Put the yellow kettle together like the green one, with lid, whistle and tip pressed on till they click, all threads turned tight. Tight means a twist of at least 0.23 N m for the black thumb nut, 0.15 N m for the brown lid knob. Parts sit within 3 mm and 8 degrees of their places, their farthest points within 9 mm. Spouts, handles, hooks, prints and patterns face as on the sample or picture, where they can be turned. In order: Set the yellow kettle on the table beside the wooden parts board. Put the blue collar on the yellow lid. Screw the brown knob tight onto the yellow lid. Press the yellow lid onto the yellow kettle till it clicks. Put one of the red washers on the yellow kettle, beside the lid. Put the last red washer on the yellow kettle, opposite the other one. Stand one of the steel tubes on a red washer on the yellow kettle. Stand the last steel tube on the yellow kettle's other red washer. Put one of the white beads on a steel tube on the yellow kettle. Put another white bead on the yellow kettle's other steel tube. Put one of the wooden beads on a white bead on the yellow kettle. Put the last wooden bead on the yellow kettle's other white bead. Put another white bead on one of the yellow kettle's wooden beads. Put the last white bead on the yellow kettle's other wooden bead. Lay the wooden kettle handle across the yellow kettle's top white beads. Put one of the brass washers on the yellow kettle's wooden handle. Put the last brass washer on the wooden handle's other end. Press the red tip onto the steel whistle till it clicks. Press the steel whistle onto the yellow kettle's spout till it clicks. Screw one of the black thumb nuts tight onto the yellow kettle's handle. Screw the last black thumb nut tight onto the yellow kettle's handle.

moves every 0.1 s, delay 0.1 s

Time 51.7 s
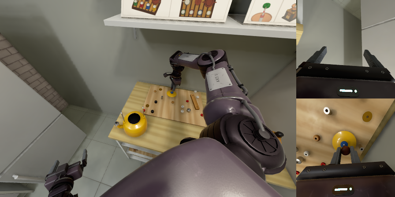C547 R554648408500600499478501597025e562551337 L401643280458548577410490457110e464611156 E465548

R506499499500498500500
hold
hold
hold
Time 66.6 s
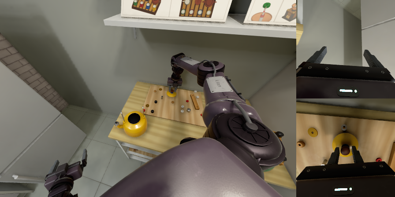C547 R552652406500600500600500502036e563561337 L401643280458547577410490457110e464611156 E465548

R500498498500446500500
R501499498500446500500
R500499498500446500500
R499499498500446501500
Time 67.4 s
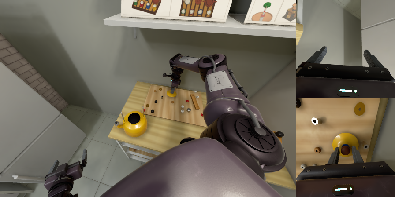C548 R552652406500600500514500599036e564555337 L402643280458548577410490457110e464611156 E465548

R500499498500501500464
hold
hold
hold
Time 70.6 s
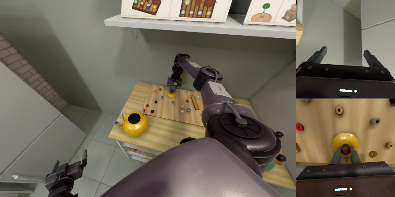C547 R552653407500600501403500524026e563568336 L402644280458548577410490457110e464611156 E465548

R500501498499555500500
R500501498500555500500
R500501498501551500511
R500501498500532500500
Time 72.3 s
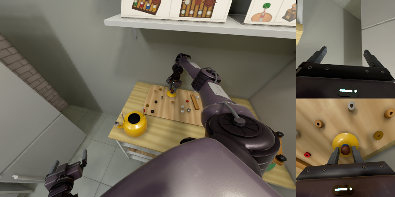C547 R552653406500600500417500556037e562569336 L401643280458548577410490457110e464611156 E465548

R500498498501446500500
R500499498501446500500
R500499498500445500500
R499499498500445500500e496494503
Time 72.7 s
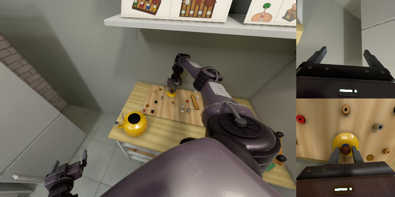C547 R552653406500600500403500477037e563568336 L401643280458548577410490457110e464611156 E465548

R499499498500445500500
R500498498500446500500
R500498498500446500500
R500499498500445500500
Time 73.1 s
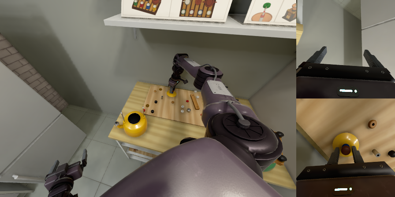C548 R552653406500600500443500418037e563566336 L401643280458548577410490457110e464611156 E465548

R499499498501445500500
R499499498501446500500
R500498498500446500500
R500498498500446500500
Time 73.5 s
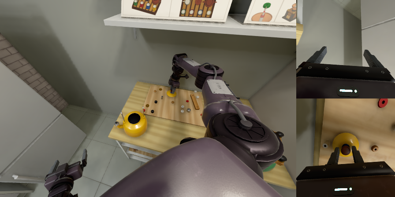C548 R552653406500600500522500403037e563565336 L401643280458548577410490457110e464611156 E465548

R500499498500446500500
R500499498501445500500
R500499498501445500500e501493501
R500498498500446500500
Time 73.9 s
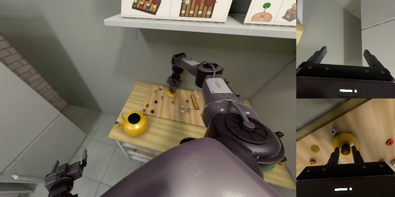C548 R552653406500600500587500451037e563563336 L402643280458548577410490457110e464611156 E465548

R500498498500446500500
R500499498500446500500
R500499498500446500500
R499498498500445500500
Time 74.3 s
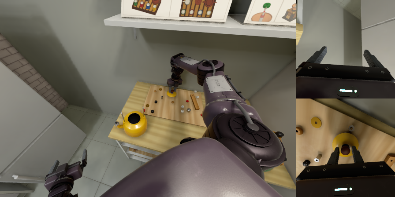C547 R552653406500600500595500531037e563560337 L402643280458548577410490457110e464611156 E465548

R499498498501445500500
R500499498501446500500
R501499498500450500500
R500498499500468500500
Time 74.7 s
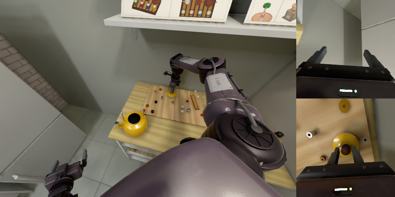C547 R552653406500600500541500591037e564557337 L402643280458548577410490457110e464611156 E465548

hold
hold
R500499498500500500463
hold
hold
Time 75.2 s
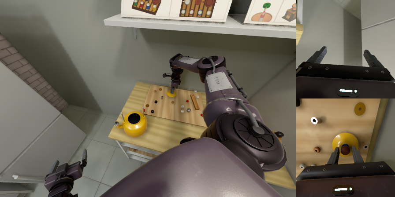C547 R552653406500600500513500599037e563556337 L401643280458548577410490457110e464611156 E465548

hold
hold
hold
R500499498500504500500
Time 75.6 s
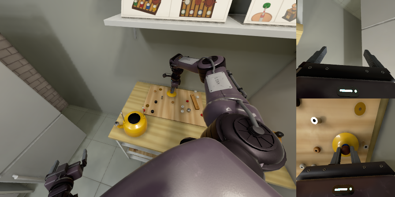C547 R552653407500600500514500599025e563556337 L401643280458548577410490457110e464611156 E465548

R499499498500522500500
R499500498500541500500
R501501498500549500500
R500501498500551500500
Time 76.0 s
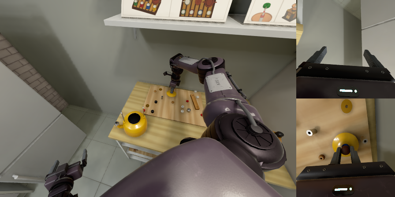C547 R552653407500600500553500585025e563557337 L402643280458548577410490457110e464611156 E465548

R500501498500551500500
R500501498500551500500
R501501498500551500500
R500501498500551500500
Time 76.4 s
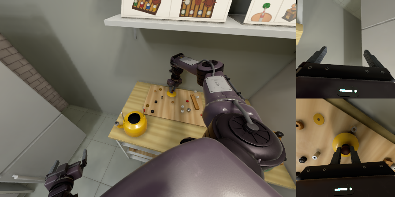C547 R552653407500600500599500514025e563561337 L402643280458548577410490457110e464611156 E465548

R500501498500551500500
R499501497500551500500
R499501497500551500500e498503501
R500501498500551500500
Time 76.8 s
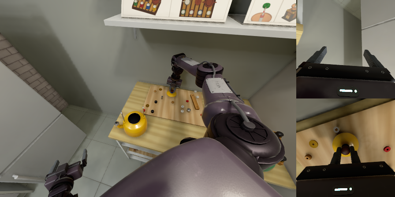C547 R552653407500600500586500449025e563563337 L402643280458548577410490457110e464611157 E465548

R500501498500552500500
R500501498500551500500
R500501498500551500500
R500501498500551500500
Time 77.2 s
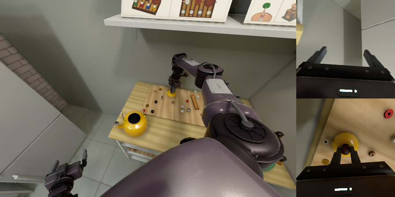C547 R552653407500600500515500401025e563565337 L402643280458548577410490457110e464611157 E465548

R500501498500551500500
R499501498500551500500
R499501498500551500500
R500501498500551500500
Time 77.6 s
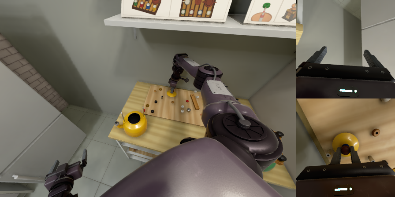C547 R552653407500600500441500419025e563567336 L402643280458548577410490457110e464611157 E465548

R500501498500551500500
R499501498500551500500
R499501498500551500500
R500501498500551500500
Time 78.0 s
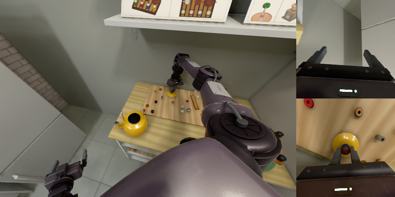C547 R552653407500600500401500483025e562568336 L402643280458548577410490457110e464611157 E465548

R500501498500551500500
R500501498500552500500
R500501497500552500500
R500501497500548500500
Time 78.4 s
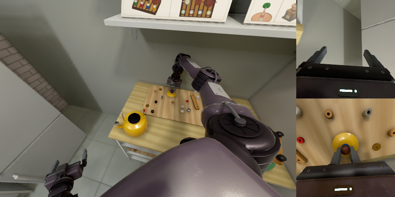C547 R552653407500600500413500550025e562569336 L402643280458548577410490457110e464611156 E465548

R500501498500529500500
R500501498500510500500
hold
hold
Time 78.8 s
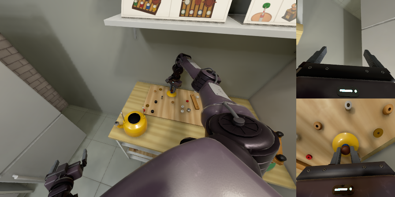C547 R552653407500600500436500577025e562570336 L402643280458548577410490457110e464611157 E465548

R500493498e501491502
R498482499500499500500e503483502
R494471498500497500500e505476502
R489468495500494500500e506473501
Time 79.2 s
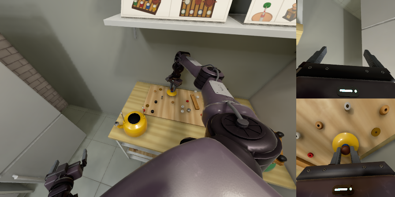C548 R551648407500600500436500577025e564567335 L401643280458548577410490457110e464611156 E465548

R486476492500489500500e504481502
R482488492500485500500e500490500
R478494493500482500500e495493503
R476495493500481500500e494492502
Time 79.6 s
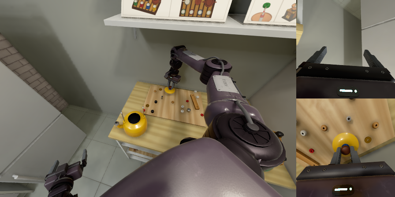C547 R545640405500600500423500564025e567558336 L401643280458548577410490457110e464611156 E465548

R475495492500481500500e493491503
R475494492500482500500e491490502
R475494492500482500500e489487504
R476494492500482500500e488486503
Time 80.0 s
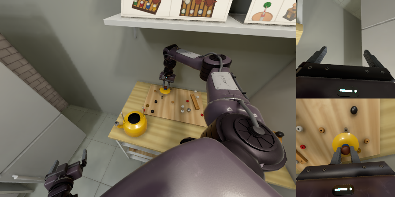C548 R532638402500600500407500536025e564553337 L402643280458547577410490457110e464611156 E465548

R476495493500482500500e488488504
R476495493500482500500e488490503
R475495492500482500500
R476494492500482500500
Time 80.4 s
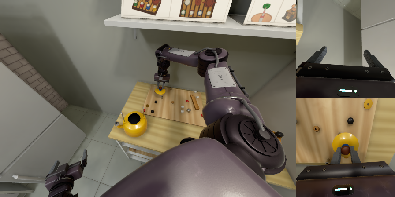C548 R523637399500600500401500512025e560549338 L402643280458548577410490457110e464611156 E465548

R476494492500482500500
R476495492500482500500e485491502
R475495492501482500500e483490502
R475494493501482500500
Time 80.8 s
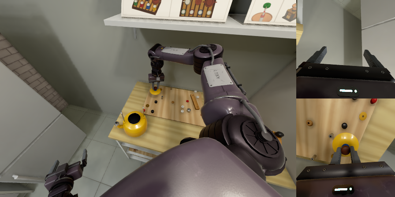C548 R512635397500600500401500484025e555546339 L402643280458548577410490457110e464611156 E465548

R476495492500482500500
R476495491500482500500
R475494489500482500500
R475493486500482500500
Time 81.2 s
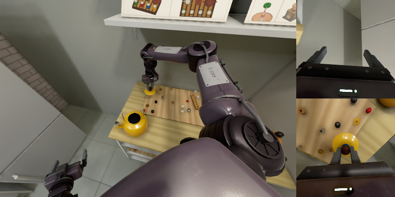C548 R502633394500600500410500457025e549544339 L402643280458548577410490457110e464611156 E465548

R478494484500482500500
R482495483500482500500
R485495484500482500500
R487495484500482501500e495492499
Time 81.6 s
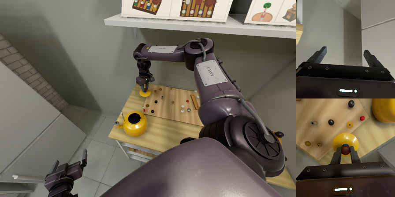C547 R492631387500600500427500431025e545541340 L402643280458548577410490457110e465611156 E465548

R487495482500482501500
R487495479500482500500
R487495478500481500500
R487495478500481500500
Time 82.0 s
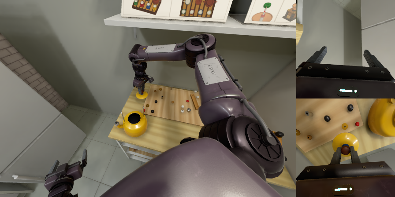C547 R486629380500600500447500415025e545539339 L402643280458548577410490457110e465611156 E465548

R487495478500482500500
R486494478500483500500
R486494478500482500500
R487495478500482500500
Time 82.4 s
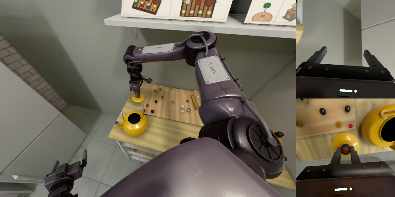C547 R480627371500600500472500404025e544536339 L402643280458548577410490457110e465611156 E465548

R487495478500482500500
R487495478500482500500e490492498
R487495477500482500500
R487495477500482500500
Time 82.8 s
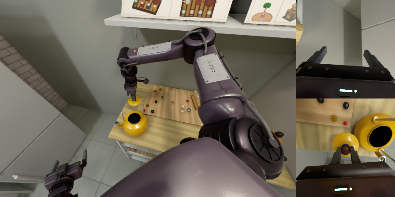C547 R474626361500600500500500400025e541534338 L402643280458548577410490457110e465611156 E465548

R487495479500483500500
R489495482500485500500
R492496487500489500500
R496497492500493500500
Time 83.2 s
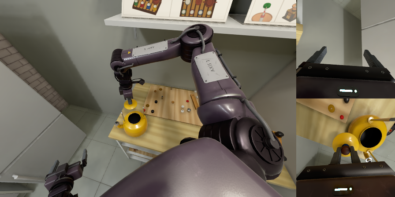C547 R469624353500600500524500403025e538532337 L402643280458548577410490457110e465611156 E465548

R499498495
hold
hold
hold
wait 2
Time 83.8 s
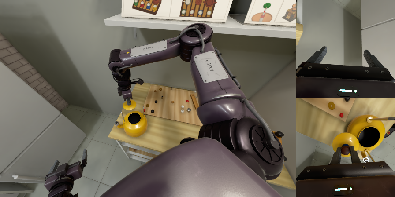C547 R468624352500600500528500404025e537531337 L402643280458548577410490457110e465611156 E465548

R501500500
hold
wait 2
R504499491
R508500482
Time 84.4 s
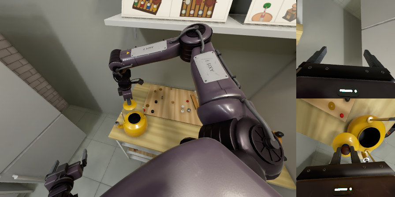C547 R468624352500600500528500404025e537531337 L402643280458548577410490457110e465611156 E465548

R511501474
R513501468e512499500
R514502466e512498500
R514503468e510500500
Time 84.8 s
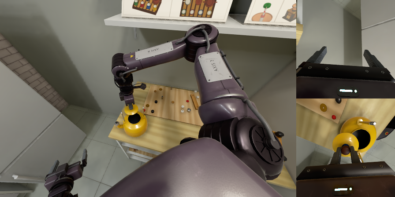C547 R472625342500600500528500404025e542531337 L402643280458548577410490457110e465611156 E465548

R510506476
R506509486
R503509493
R501508498
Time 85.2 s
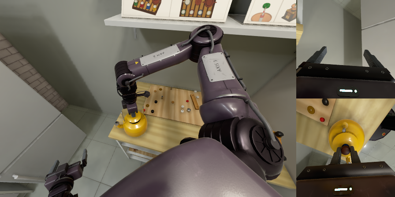C547 R477628332500600500528500404025e545532338 L402643281458547577410490457110e464611157 E465548

R500507499
R500505499
hold
hold
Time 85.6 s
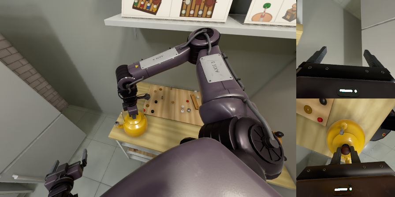C547 R477631331500600500528500404025e545534338 L402643280458548577410490457110e465611156 E465548

hold
R501502499
R501504499
R501505499
R500506499
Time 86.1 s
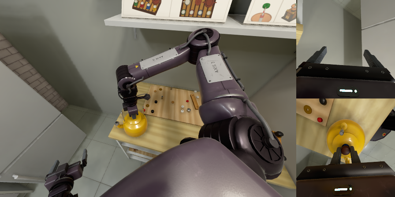C547 R477632332500600500528500404025e544534339 L402643281458547577410490457110e464611157 E465548

hold
hold
R500504499
R501502499
R501500499
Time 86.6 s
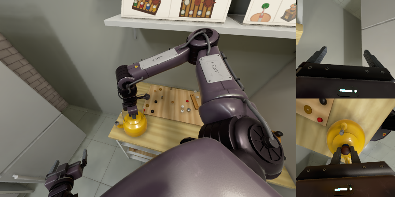C547 R476632332500600500528500404025e544534339 L401643281458547577410490457110e464611157 E465548

R500498499
hold
hold
R500501499
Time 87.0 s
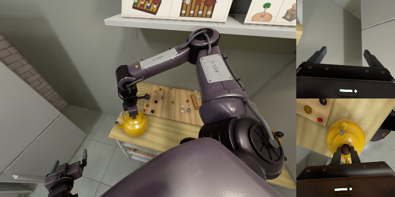C547 R477631331500600500528500404025e544534338 L402643280458548577410490457110e464611157 E465548

R500504499500503500500
R500505499500521500500
R500505499500541500500e501508502
R501504499500549500500e502508502
